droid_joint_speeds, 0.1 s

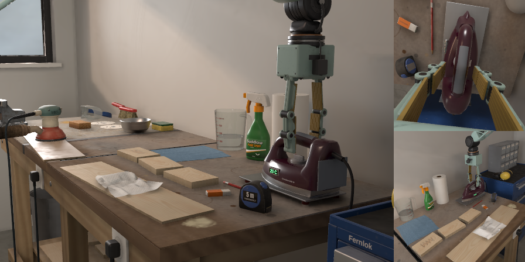R joints 5 49 73 0 59 86, 968 -76 137, 0 0 -100, 100 0 0, 70. Torso joints 162. Camera 114 -993 363, 50 85 -16, 86 -51 0

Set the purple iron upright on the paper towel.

[0.03, -0.01, 0.04, 0.09, -0.05, -0.08, 0.83, 0.000]
